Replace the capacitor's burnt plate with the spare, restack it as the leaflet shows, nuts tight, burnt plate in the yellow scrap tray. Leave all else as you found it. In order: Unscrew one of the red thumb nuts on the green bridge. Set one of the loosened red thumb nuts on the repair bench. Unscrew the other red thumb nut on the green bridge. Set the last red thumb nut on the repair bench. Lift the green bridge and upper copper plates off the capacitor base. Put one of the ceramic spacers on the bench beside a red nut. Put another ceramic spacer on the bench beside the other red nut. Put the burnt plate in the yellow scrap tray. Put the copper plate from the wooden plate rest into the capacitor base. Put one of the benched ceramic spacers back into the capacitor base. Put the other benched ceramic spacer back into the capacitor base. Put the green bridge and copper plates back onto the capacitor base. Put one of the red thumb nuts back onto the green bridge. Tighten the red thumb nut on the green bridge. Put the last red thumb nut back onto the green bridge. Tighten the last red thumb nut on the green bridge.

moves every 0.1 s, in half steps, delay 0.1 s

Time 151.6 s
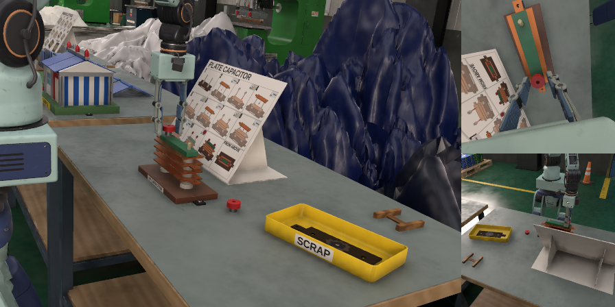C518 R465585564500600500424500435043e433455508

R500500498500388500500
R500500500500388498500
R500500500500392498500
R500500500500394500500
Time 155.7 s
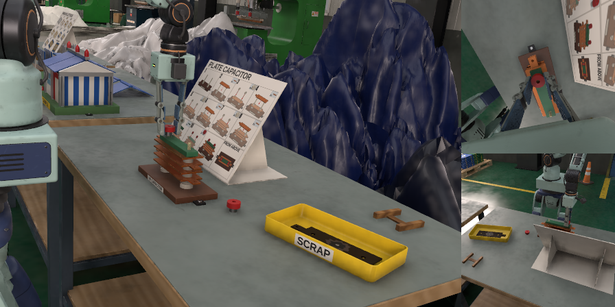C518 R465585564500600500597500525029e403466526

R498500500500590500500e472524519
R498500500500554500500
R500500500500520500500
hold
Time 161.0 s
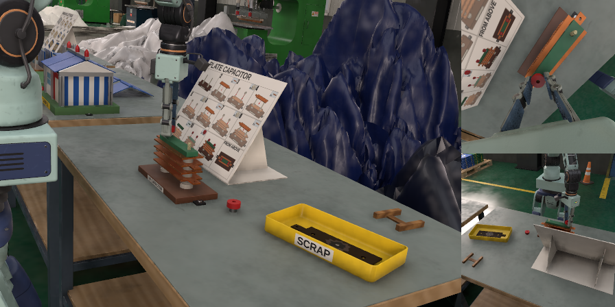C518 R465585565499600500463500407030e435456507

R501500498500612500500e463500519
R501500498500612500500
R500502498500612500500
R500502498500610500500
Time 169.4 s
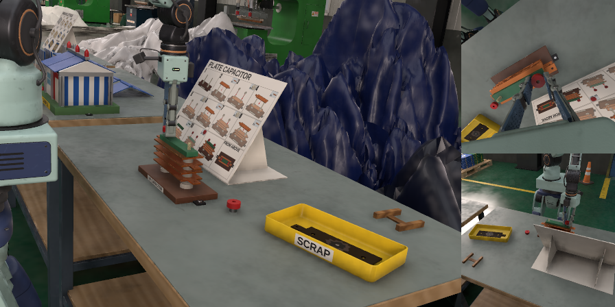C518 R465586564500600500495500600029e414460520

R498502499500612500500
R498502499500610500500
R498502499500610500500e464522521
R498502499500610500500
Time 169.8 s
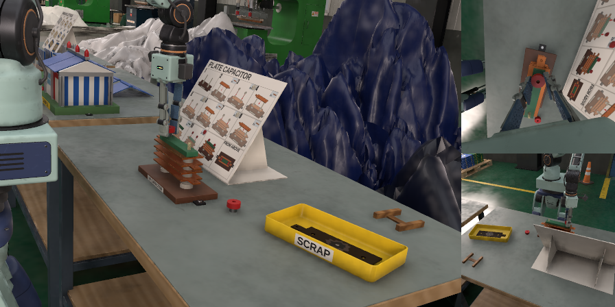C518 R465586564500600500571500571029e407464524

R498502499500612500500
R498502499500608500500
R498502499500604500500e468526520
R498502499500574500500
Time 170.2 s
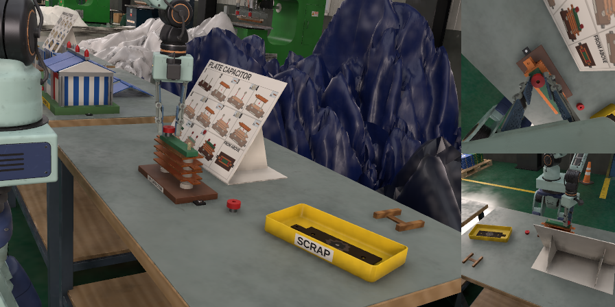C518 R465586564500600500600500498029e400469528

R500502498500536500500
hold
hold
R500502498500498500513
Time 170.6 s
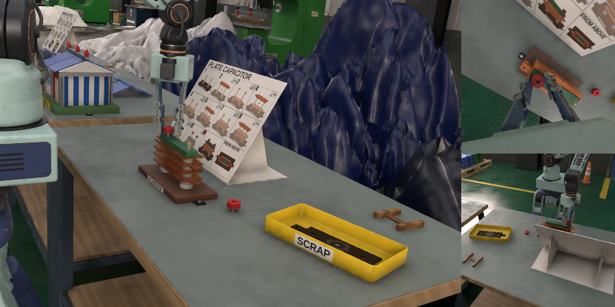C518 R465586564500600500598500482029e399470529

hold
R500500500
hold
R500500502500494500500
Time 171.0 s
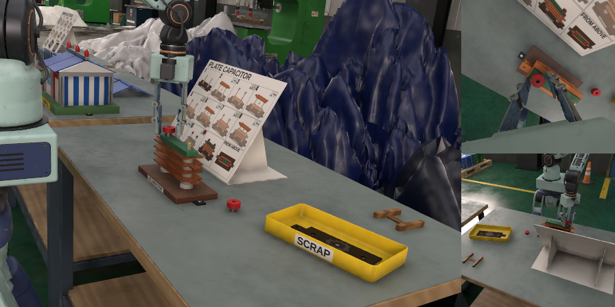C518 R465586564500600500598500482043e399470529

R500500500500460500500
R500500500500424500500
R500498500500402500500e523480484
R500500500500390500500
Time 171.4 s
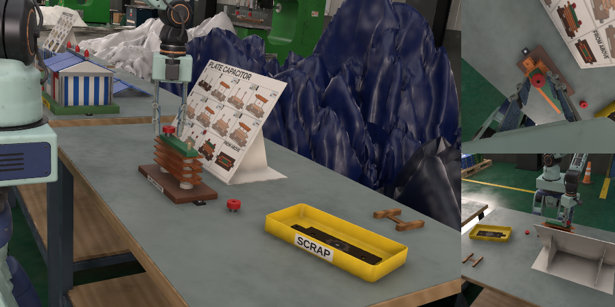C518 R465586564500600500596500529043e403467526

R500500500500388500500
R502500500500388500500
R500498500500390500500
R500498502500390500500
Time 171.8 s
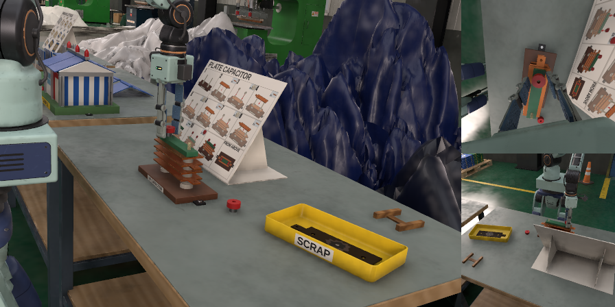C518 R465586564500600500542500591043e410462522

R500500500500390500500e527484483
R500500500502390500500
R498500500500390500500
R502498500500390498500
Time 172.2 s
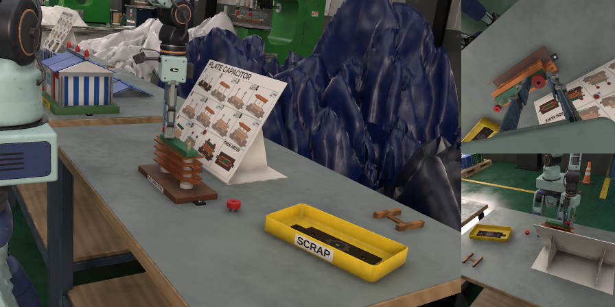C518 R465586564500600500460500592043e417459518

R500500500500390498500
R500500500500388500500
R500500500500388500500e529494483
R500500500500390500500
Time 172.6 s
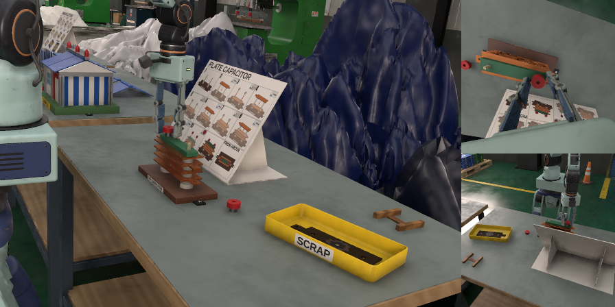C518 R465586564500600500406500533043e424457514

R500500500500388500500
R502498500500388500500
R500500500500390500500
R498500500500388498500
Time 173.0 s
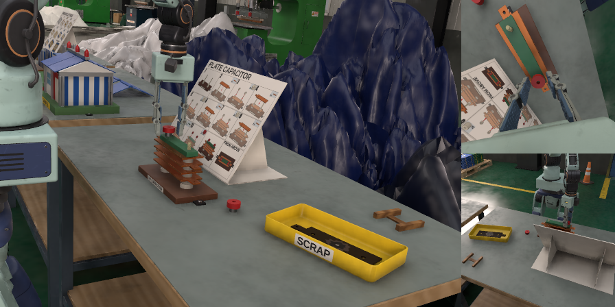C518 R465586564500600500412500453043e431456510

R500500500500388498500e525500486
R500500500500390500500
R500500500500390500500
R500500500500390500500
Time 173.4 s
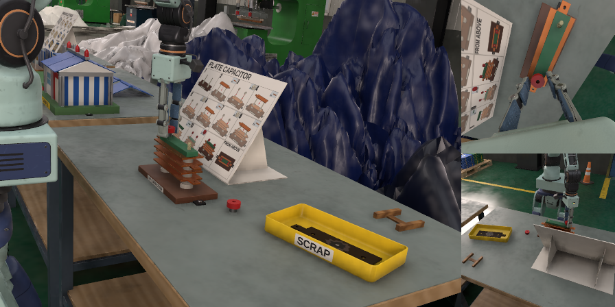C518 R465586564500600500477500403043e437456506

R500502498500398500500
R500502500500410500500e520502489
R500500500500444500500
R499498502500482500500
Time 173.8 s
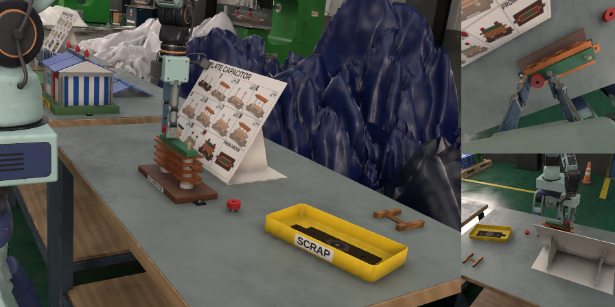C518 R465586564500600500539500408043e442456504

R500500500
R500500500500500500500
hold
R500500500500500500460
R500500500500500500460
R500500500500500500460
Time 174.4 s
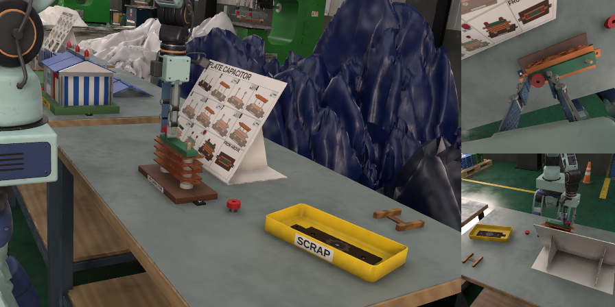C518 R465586564500600500540500408041e442456504

R500500500500500500463
hold
hold
R500500500500508500500
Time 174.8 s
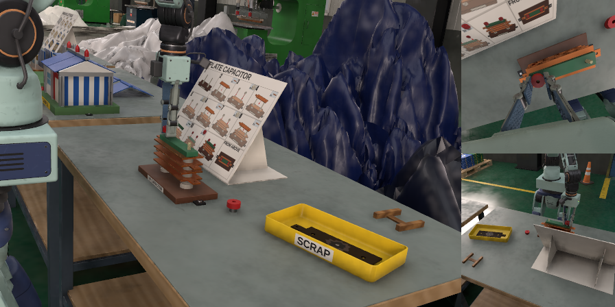C518 R465586564500600500540500408028e442456504

R500500500500540500500
R500500500500576500500
R500500500500598500500
R500500500500608500500
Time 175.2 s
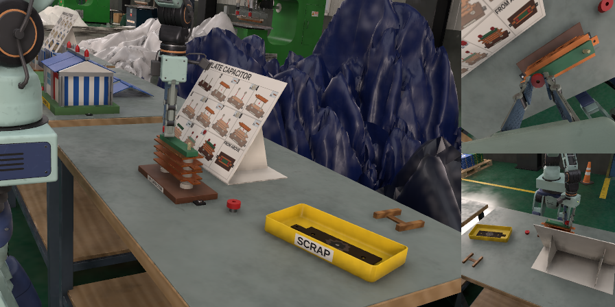C518 R465586564500600500503500400028e438456506

R501500498500610500500
R501500498500614500500
R501500498500610502500e467500518
R500500498502612501500
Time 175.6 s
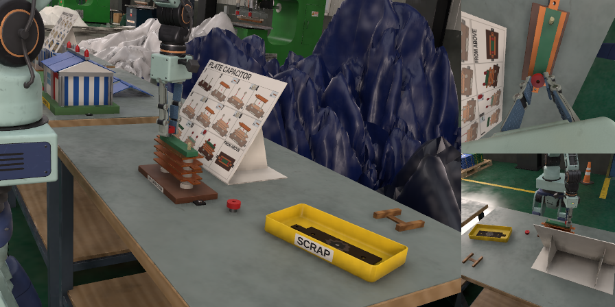C518 R465586565500600500429500430028e432456509

R500500498500614500500
R500500498500612500500
R499500496500612500500
R499500496500610500500
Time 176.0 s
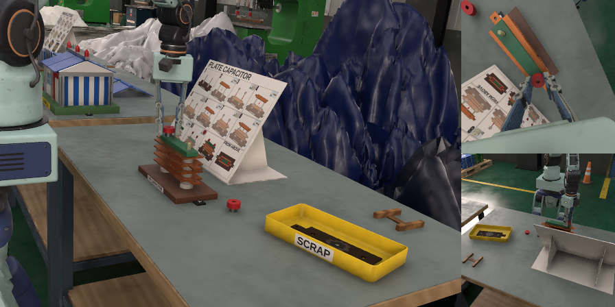C518 R465586565500600500400500507028e425457513

R499500496500610502500
R499500496500612502500e466510521
R499500496500612502500
R497500497500614502500
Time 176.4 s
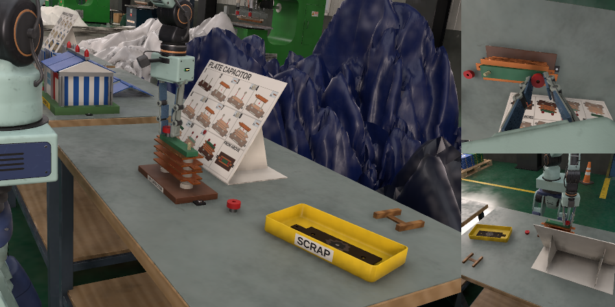C518 R465586565500600500438500578028e418459517

R498500499500612502500
R498500499500610502500
R498500499502612501500
R498500499502612501500e466516521
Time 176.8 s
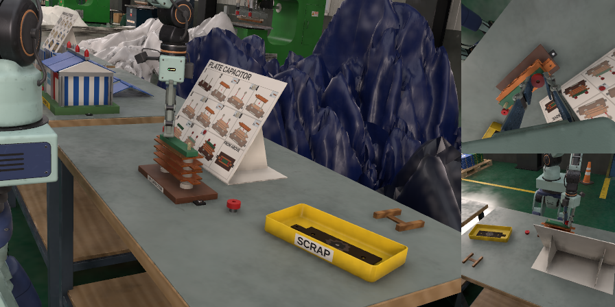C518 R465586564500600500516500599028e411462521

R498500499502612501500
R498500499502612501500
R498500499502612500500
R498500500500610500500
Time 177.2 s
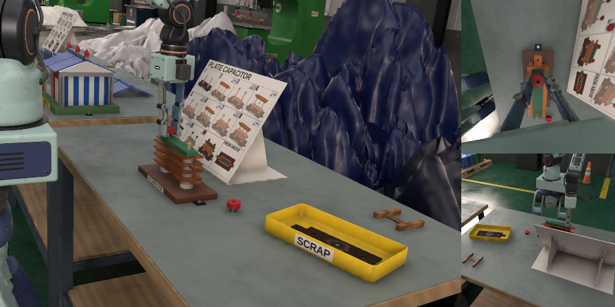C518 R465586564500600500584500555028e404466526

R498500500500606500500e466528521
R498500500500596500500
R498500500500562500500
hold
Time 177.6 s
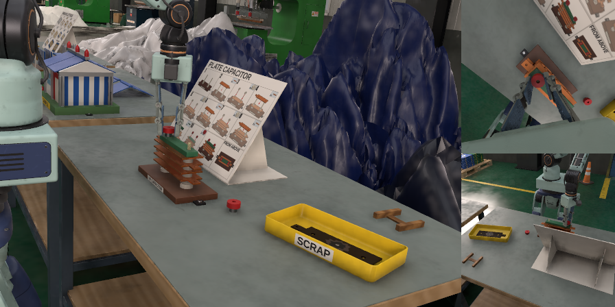C518 R465586564500600500599500488028e399470529

R500500500500508500500
hold
R500500500500506500515
hold
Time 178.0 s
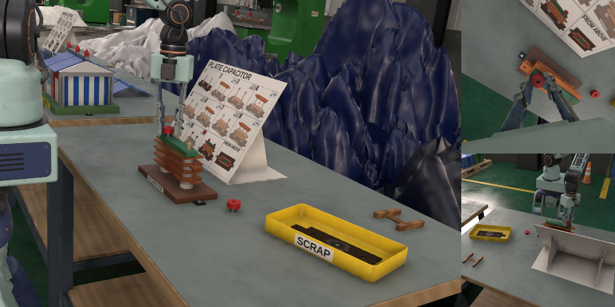C518 R465586564500600500599500484029e399470529

hold
hold
R500498498500498500500
R501484498500484500500
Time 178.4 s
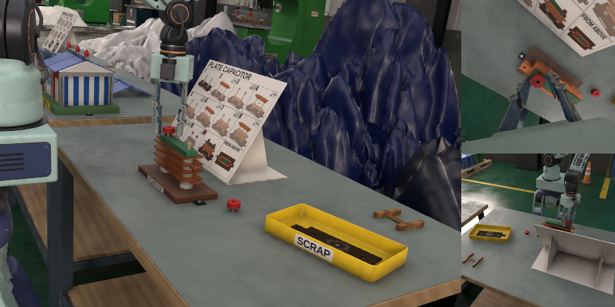C518 R465586564500600500599500483043e399470529

R505468497500466500500
R522454489500436500500
R541454476500410500500
R566474459500400500500e561472473
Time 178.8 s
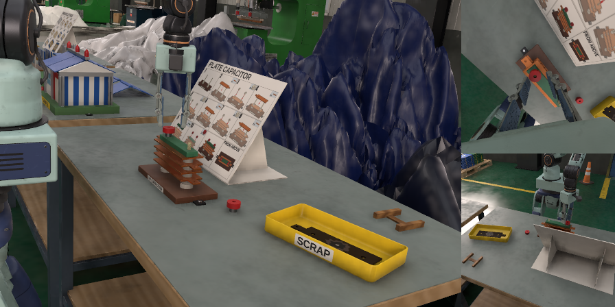C518 R470577562500600500596500528043e404463523

R586500448500396500500
R595518444500398498500
R601524441500398498500
R590526437500398500500
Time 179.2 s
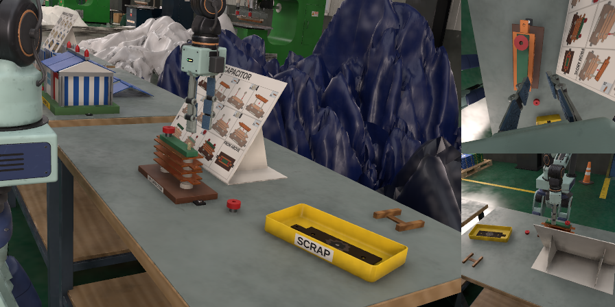C518 R489580550500600500551500586043e423461519

R585530428500392498500
R570532417500392498500
R554538407500390498500e569496454
R534544401500390500500e561492448
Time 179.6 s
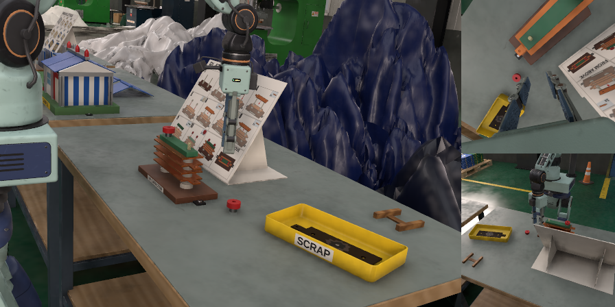C518 R505587533500600500472500596043e441461510

R516550404500394500500e557492445
R507562426500400498500
R503574454500408498500
R502564481500432500500
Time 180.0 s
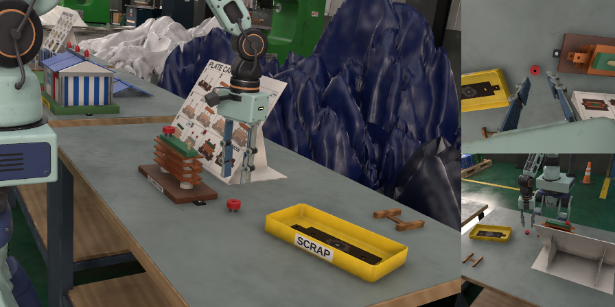C518 R507600517500600500414499552043e454463501

R501544494500458500500
R500520500500480498500
hold
R498500500
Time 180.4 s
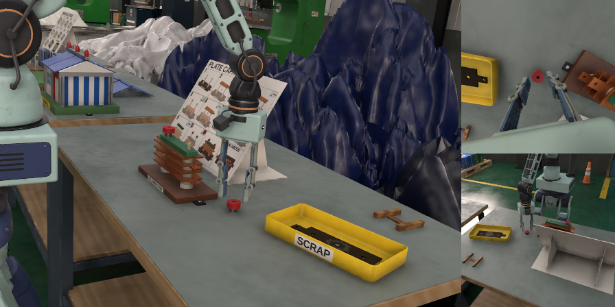C518 R508606517500600500406500534043e458465500

hold
R500502500
R500514500
R500528500
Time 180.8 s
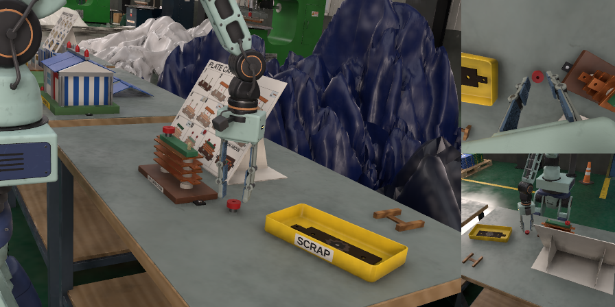C518 R507607517500600500406500534043e459466500

R500534500
R502530500
R500518498
hold
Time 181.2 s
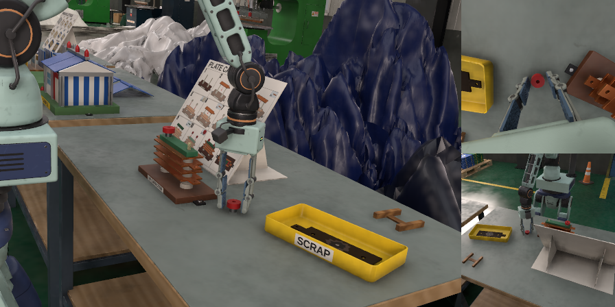C518 R508613516500600500406500534043e462470502

hold
hold
R500500500500500500460
R500500500500500500460
R500500500500500500460
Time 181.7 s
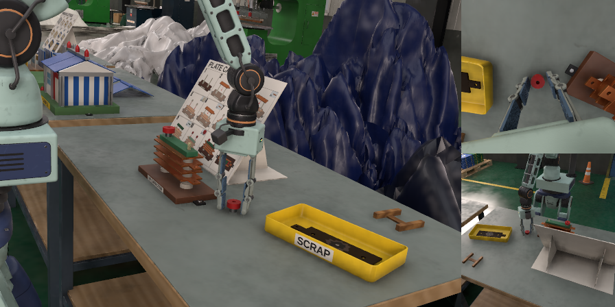C518 R507613516500600500406500534041e462470502

R500500500500500500463
hold
hold
R500498500500498500500
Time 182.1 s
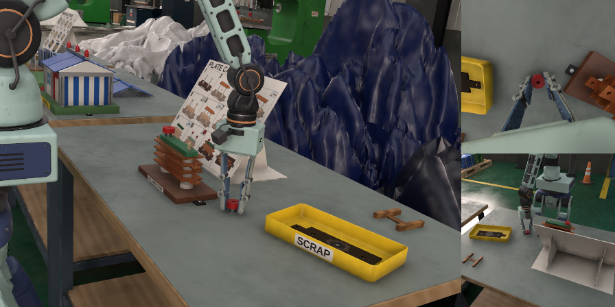C518 R507613516500600500406500534028e462470502

R500484502500484500500
R499466502500466500500
R490444509500440500500
R481428515498418500500
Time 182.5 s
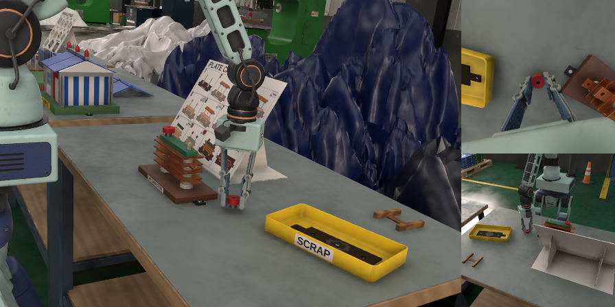C518 R507608517500600500401500516028e459465498

R467422526498404500500e458448471
R452422538500394500500e454448470
R440424550500390500500
R435426553498390500500
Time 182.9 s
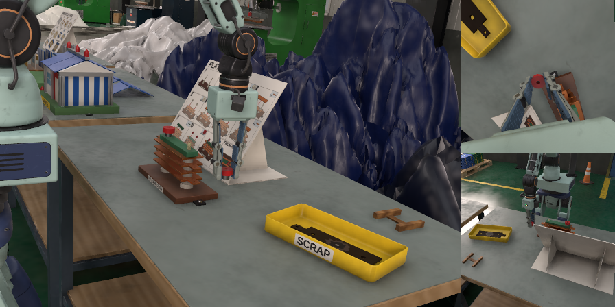C518 R499592523501600501417501445028e449453491

R435432553498392500500
R435434553500390502500
R445456546500394502500
R458484537500400502500
